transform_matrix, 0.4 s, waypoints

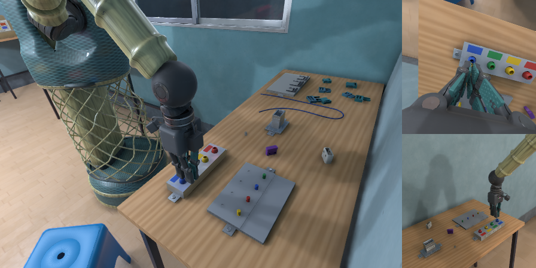R 726 -645 73, 0 0 -100, 40 91 0, 4. Camera 888 -1018 465, -25 78 -57, 96 25 -7
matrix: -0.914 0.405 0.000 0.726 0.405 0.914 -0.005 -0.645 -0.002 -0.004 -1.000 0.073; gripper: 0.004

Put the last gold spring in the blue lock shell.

matrix: -0.923 0.385 0.003 0.723 0.385 0.923 -0.004 -0.644 -0.004 -0.003 -1.000 0.067; gripper: 0.000
